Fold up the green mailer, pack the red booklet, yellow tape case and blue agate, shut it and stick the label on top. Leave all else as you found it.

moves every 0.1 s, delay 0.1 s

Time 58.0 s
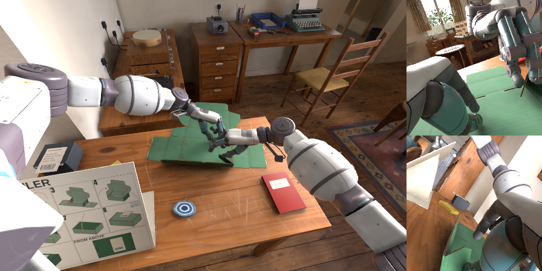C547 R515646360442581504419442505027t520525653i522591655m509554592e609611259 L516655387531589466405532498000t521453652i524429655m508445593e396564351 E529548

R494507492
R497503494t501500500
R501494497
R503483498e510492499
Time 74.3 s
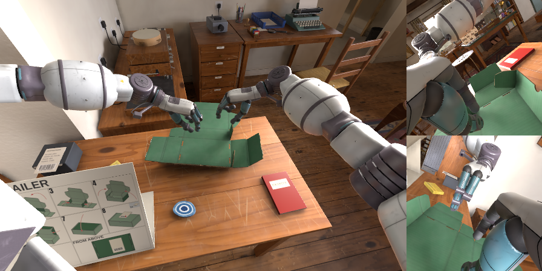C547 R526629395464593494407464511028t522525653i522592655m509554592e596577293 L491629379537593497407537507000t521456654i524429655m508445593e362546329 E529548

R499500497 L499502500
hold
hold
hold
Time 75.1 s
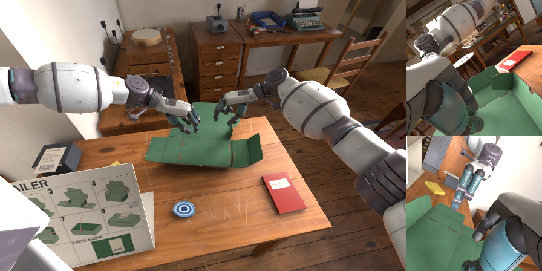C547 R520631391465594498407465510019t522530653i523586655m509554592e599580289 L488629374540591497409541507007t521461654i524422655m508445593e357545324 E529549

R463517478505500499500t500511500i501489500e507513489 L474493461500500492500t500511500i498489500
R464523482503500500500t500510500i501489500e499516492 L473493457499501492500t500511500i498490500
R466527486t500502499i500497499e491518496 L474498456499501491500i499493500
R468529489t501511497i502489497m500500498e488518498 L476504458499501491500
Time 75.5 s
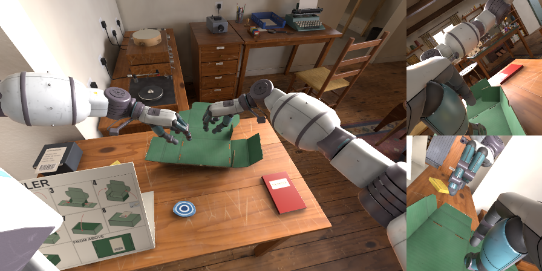C547 R506639384466594503406466508002t522542653i524574655m509554592e600586286 L478626357550586496414551507026t521474654i522410655m508445593e346540310 E529548

R472528491t499501500i500498500m500500501e487516499 L480512461499500492500i500499500
R477525493t499501501m500500501e488514499 L484517465499500494500
R485522495t499500500i500501500m500500501 L487519470499500495500
R493521498t501513496i502488496m500500497 L490517476499501496500
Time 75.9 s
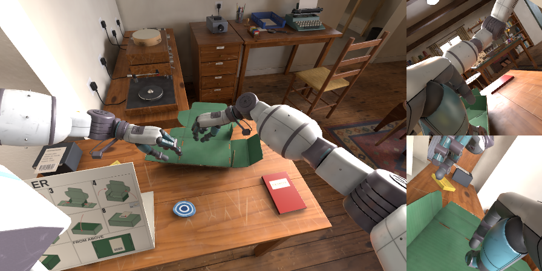C547 R496649381466594502406466508000t521545653i524571654m509554593e595591286 L471631343558581496419558507028t521476654i522408655m508445593e342538302 E529548

R498520499t500501500i500501500m499500500 L492513481499501497500
R500519500t501505499i501497499m500500499 L495509487499501498500
R500517500t500499501i499502501m500500496 L497505493
R500515500t501505499i501496499
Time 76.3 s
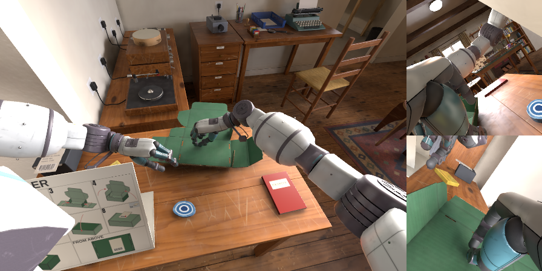C547 R496655381466594503406466508000t522551651i525568653m508554590e592595285 L469634337561579495421561507028t521476654i522408655m508445593e341538301 E529549

R499513499t501509497i502489496m500500496 L499501500500500500500
Rt499491503i499503501m500499504
Rt499487504m500500506
Rt499485504 L500501502
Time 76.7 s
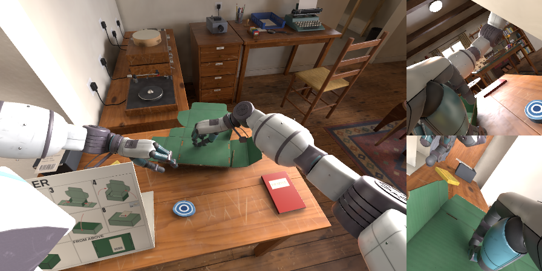C547 R496656381466594503406466508000t522554650i524572655m508554591e591595286 L468635337561579495421561507028t521476654i522408655m508445593e341538302 E529548

Rt499483504
Rt499483505
Rt499482505
Rt499480505 L501501503
Rt499479505 L501501504
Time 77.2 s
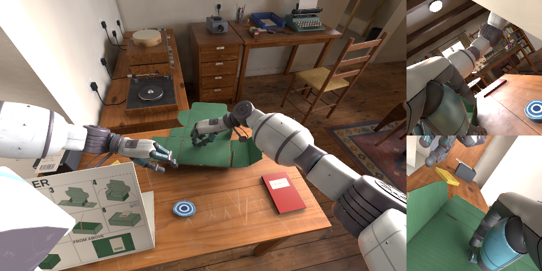C547 R496656381466594503406466508000t522552651i524572655m508554593e591595286 L469635337561579495421561507028t521476654i522408655m508445593e341538302 E529548

Rt499478505
Rt499476505
Rt498475506
Rt498474506
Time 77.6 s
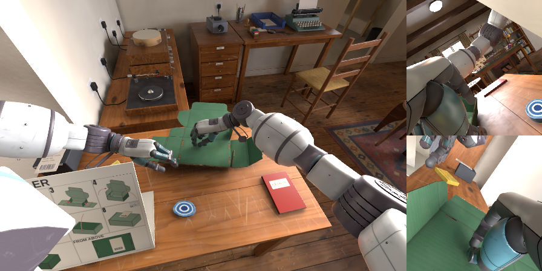C547 R496655381466594503406466508000t522551651i524572655m508554593e591595286 L469635338561579495421561507028t521476654i522408655m508445593e341538302 E529549

Rt498474505 L501503503
Rt499473505 L501513507
R501515500t499472504 L501523512
Rt499472504 L501529517
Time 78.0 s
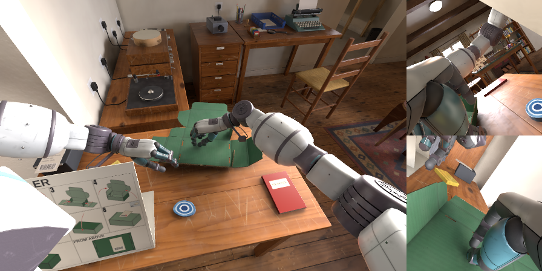C547 R496655382466594503406466508000t521549652i524572655m508554593e591595286 L469638339561579495421561507028t521476654i522408655m508445593e343540306 E529548

Rt499471504 L500527520
Rt498470504 L497517519
L494506518
Rt498469504 L494498520500499500500
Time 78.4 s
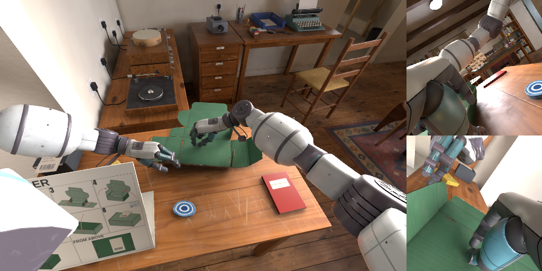C547 R495655381466594503406466508000t522548652i524572655m508554593e591595286 L468646346561579495422562507028t521476654i522408655m508445593e347544311 E529549

L496495521
Rt498469504 L500494523500500501500
Rt498468504 L505494524500500502500
L510494525500500503500
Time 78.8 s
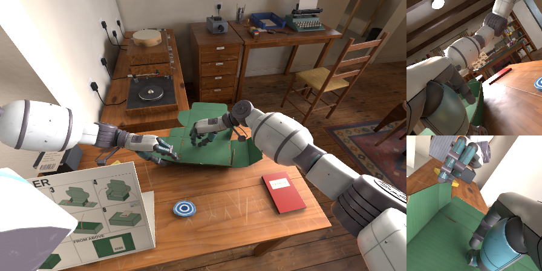C547 R495655381466594503406466508000t522547652i524572655m508554593e591595286 L467644354561579495421561507028t522476654i522408655m508445593e348544313 E529548

L514495524500500503500
L519496523t499499499
L523498520t499498499e513505517
L526500515e514505518
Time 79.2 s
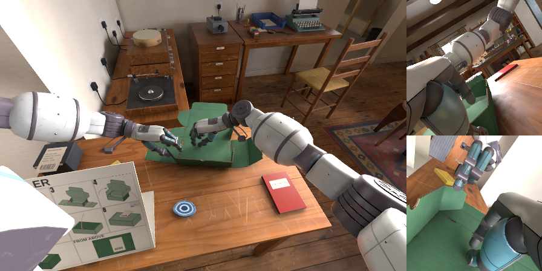C547 R495655382466594503406466508000t522547652i524572655m508554593e591595286 L473642362559581495419559507030t522477653i522408655m508445593e352546318 E529548

L528501510
L529505503t499498500
Rt498468505 L529506498t499498500
L525509492t499498500
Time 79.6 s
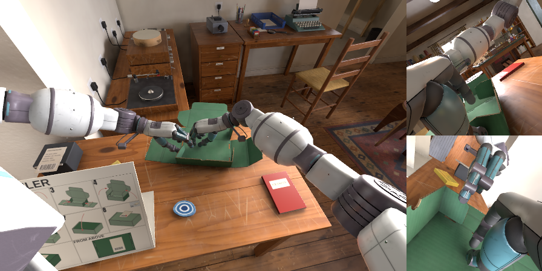C547 R495655381466594503406466508000t522546652i524572655m508554593e591595286 L484642365558581495419559507029t521476653i522408655m508445593e357549324 E529549

L521510489
L516509488
Rt498468503 L511508489
L506507491
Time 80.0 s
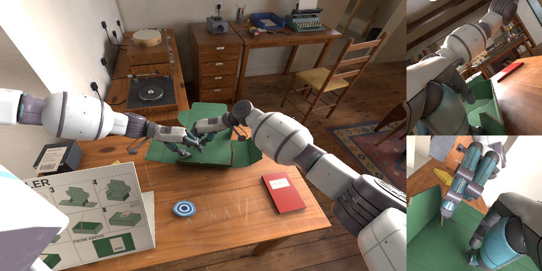C547 R495655382466594503406466508000t522547654i524572655m508554593e591595286 L492645360558581495419559507027t520475653i522408655m508445593e360552326 E529548

L503503495t501500500
Rt498468503 L500493497
L497483498
L494473496
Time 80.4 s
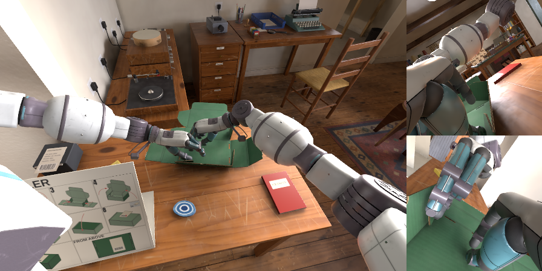C547 R495655381466594503406466508000t522547653i524572655m508554593e591595286 L493644357559581496419559507027t520475653i522408655m508445593e358551325 E529549

Rt498467503 L493468493t502500501
L492468491t502501501
L489473494500500501500
Rt498468504 L477485507500500504500
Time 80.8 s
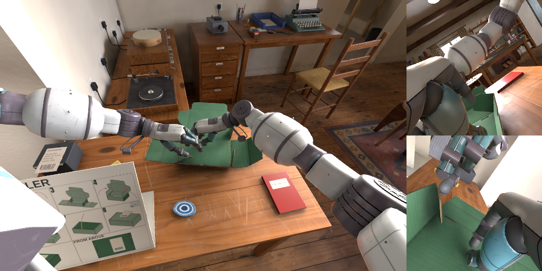C547 R495655382466594503406466508000t522546652i524572655m508554593e591595286 L489632353558581496419559507028t522475654i522408655m508445593e351545317 E529548

L465495521500500507500t499500500
L458501529500500509500
L458502530500500510500
L458503529500500510500
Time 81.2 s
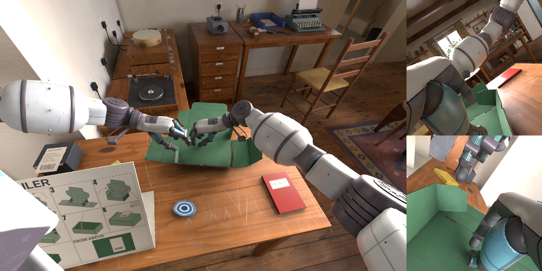C547 R495655381466594503406466508000t522546652i524572655m508554593e591595286 L475629361550586497414551507028t522475654i522408655m508445593e347541311 E529549

Rt498469505 L458505528500500509500
L459510527500500507500
L460516524
L464522520
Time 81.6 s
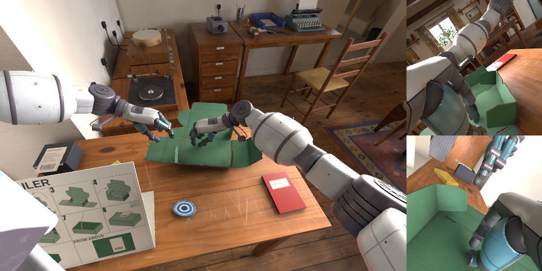C547 R495655382466594503406465508000t521546653i524572655m508554593e591595286 L458632371541591497409541507028t521475654i522408655m508445593e345540309 E529548

L470525517500500499500
L476525513
L481521511500500498500
L486517508
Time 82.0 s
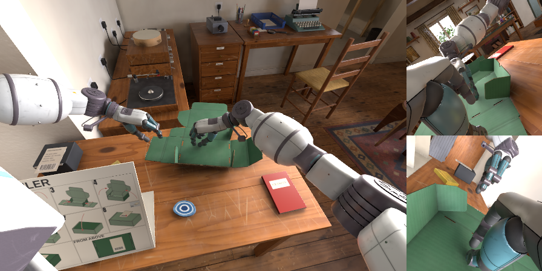C547 R495655381466594503406466508000t522546653i524572655m508554593e591595286 L446640377542591497410542507028t521475654i522408655m508445593e346541310 E529548

L490513506499500499500
hold
hold
L501501502500500500500
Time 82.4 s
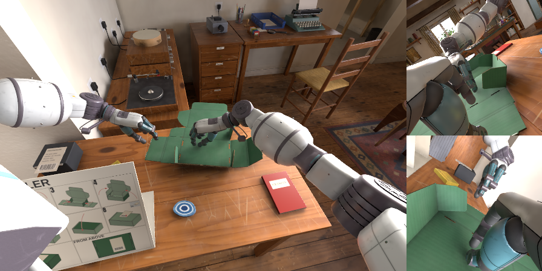C547 R495655381466594503406466508000t522546653i524572655m508554593e591595286 L443644378544590497410544507028t521475654i522408655m508445593e347542311 E529549

hold
hold
Rt498469503 L500510502
L498522503
Rt499469503 L499528502
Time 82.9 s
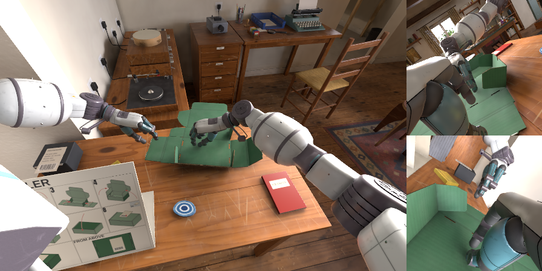C547 R495655382466594503406466508000t522546652i524572655m508554593e591595286 L443646378544590497410544507028t521475654i522408655m508445593e348543313 E529548

L501525502
L506517501
L511508501
L517506499
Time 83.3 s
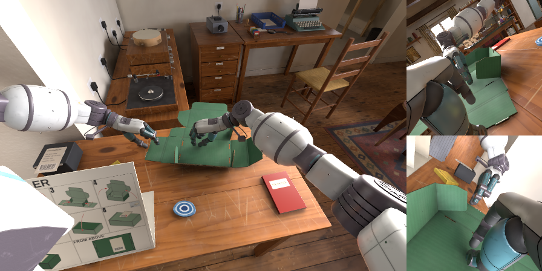C547 R495655382466594503406466508000t522546652i524572655m508554593e591595286 L443653379544590497410544507025t522473653i522408655m508445593e350545316 E529549

L518505500t500504500
L515505501
Rt499471505
Rt500471505 L508508501
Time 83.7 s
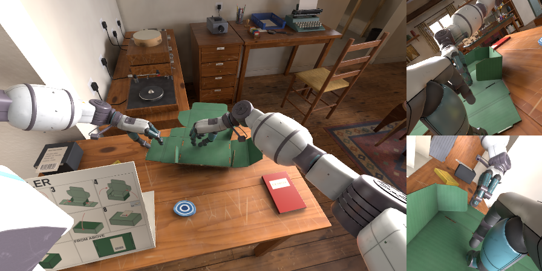C547 R495655382466594503406466508000t521545652i524572655m508554593e591595287 L447652379542591497409542507033t521481653i522408655m508445593e351545316 E529548

Lt500494500
Rt500471504 Lt500493500
Rt500471504 L506508501t500492500
L504506501499501495500t500491500
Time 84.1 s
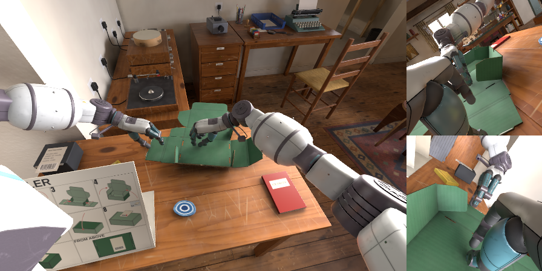C547 R495655382466594503406466507000t521546652i524572655m508554593e591595287 L447652379541591497409541507034t521481653i522408655m508445593e350545316 E529548

L503504501499501493500t500490500
Rt501472504 L502502502499501492500t500489500
L502500502499501491500t500489499
L503496502499500490500t500488499
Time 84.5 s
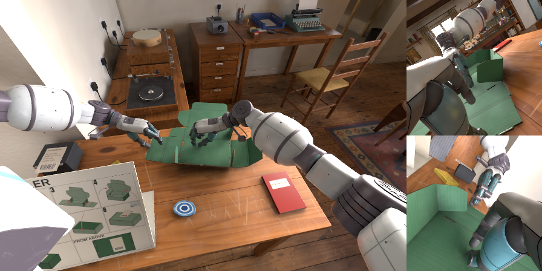C547 R495655382466594503406466508000t522546652i524572655m508554593e592595286 L446651378547588496412547507033t521480654i522408655m508445593e351546316 E529548

L504491502500500491500t500487498
L507486501500500494500t500486498
Rt499472504 L509484500t500485498
L513484500
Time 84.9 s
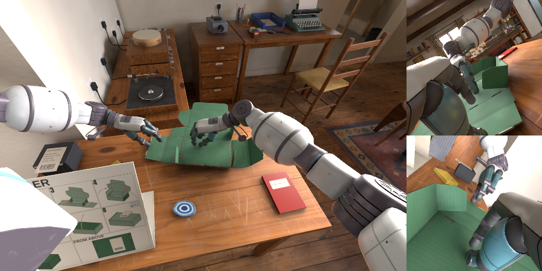C547 R496655382466594503406466508000t523545653i524572655m508554593e592595286 L447646378553585497415553506032t521480654i522408655m508445593e349545314 E529549

Rt499473504 L515485501t501484497
L517486501t501483497
Rt498475503 L514489501499501499500t501484497
Rt498476503 L502495501500501503500
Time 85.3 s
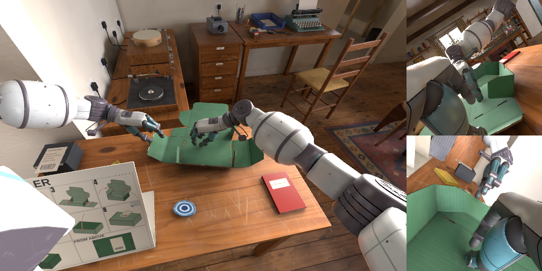C547 R496654382466594503406466508000t522544653i524572655m508554593e592595287 L451640378552585497415552507025t521473652i522408655m508445593e348543313 E529548

L488503503500501506500
Rt498476504 L478514504500500506500t501501501
Rt498476504 L477524504500500503500t500510502
Rt498476504 L485532503t500511502
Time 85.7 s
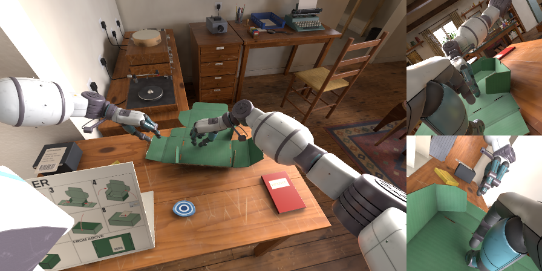C547 R496655382466594503406466508000t522545653i524572655m508554593e591595286 L444644378546589497411546507020t522468652i522408655m508445593e347543312 E529549

L495531502
Rt498477503 L501520502
L501509502500500501500
Rt497478503 L501501502500500501500
